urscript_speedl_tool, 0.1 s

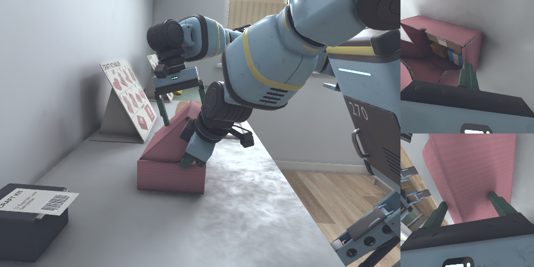R -25 182 812, 30 96 0, -95 30 4, 97. L -15 258 678, -35 78 52, -24 46 -85, 0. Base. Camera 343, 2 27 96, 100 -6 0

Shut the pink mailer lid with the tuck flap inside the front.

speedl(in_tool([0.001, 0.045, 0.044, -0.52, 0.00, 0.01]), a=5) # right
rq_move(97) # right
speedl(in_tool([0.000, 0.000, 0.000, 0.00, 0.00, 0.00]), a=5) # left
rq_move(255) # left
set_base([0.000, 0.000, 0.00])
